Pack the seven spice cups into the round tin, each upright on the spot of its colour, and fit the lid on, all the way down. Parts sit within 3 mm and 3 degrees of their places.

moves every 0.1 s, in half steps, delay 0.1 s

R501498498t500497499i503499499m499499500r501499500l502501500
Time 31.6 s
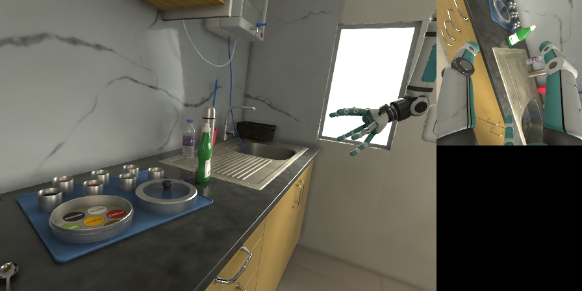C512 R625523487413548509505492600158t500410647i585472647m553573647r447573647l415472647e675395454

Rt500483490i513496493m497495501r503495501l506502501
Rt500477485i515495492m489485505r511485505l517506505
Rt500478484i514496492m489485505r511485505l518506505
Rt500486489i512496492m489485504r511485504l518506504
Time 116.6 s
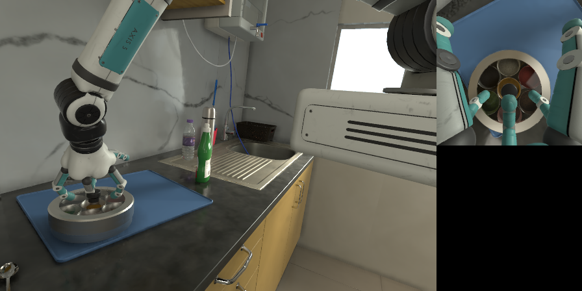C512 R432561395485587548577540451109t500382627i612464630m529539647r512483593l454485647e504426358

R504468500
R508446498
R514426496
R528416490
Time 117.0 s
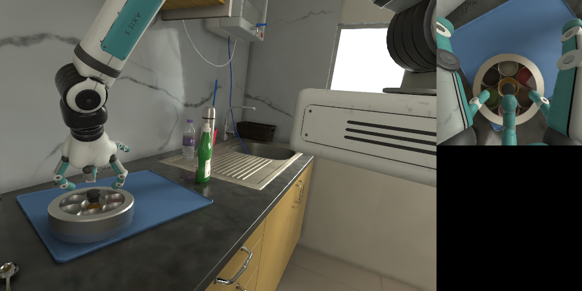C512 R433551395485587547577540451109t500382627i612464630m529539647r512483593l454485647e508418357

R544416485
R555424482
R559434479
R555450482
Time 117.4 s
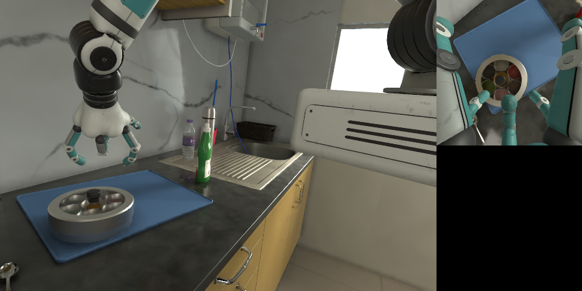C512 R443535391485587548577541451109t500382627i612464630m529539647r512483593l454485647e520404355

R547462484
R532474490
R522484493
R511492497
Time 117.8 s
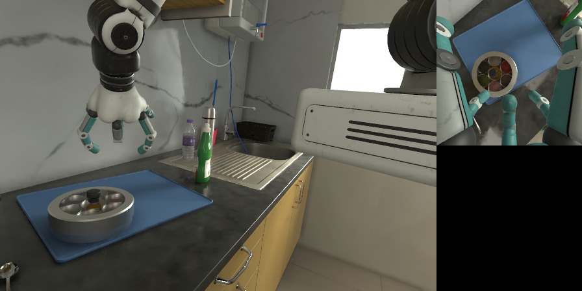C512 R451529388485587548577541451109t500382627i612464630m529539647r512483593l454485647e527398353

hold
hold
hold
hold
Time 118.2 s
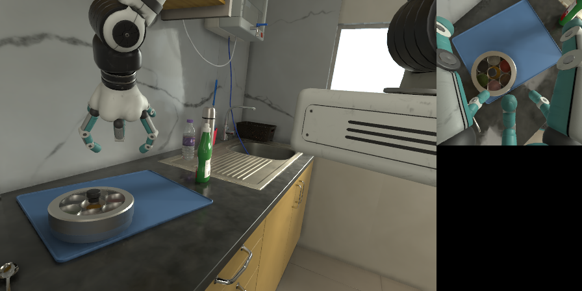C512 R451529388485587547577540450109t500382627i612464630m529539647r512483593l454485647e527397353

hold
hold
hold
hold
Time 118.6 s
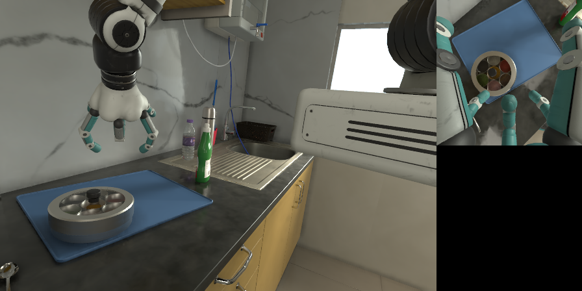C512 R451529388485587548577540450109t500382627i612464630m529539647r512483593l454485647e527397353

done
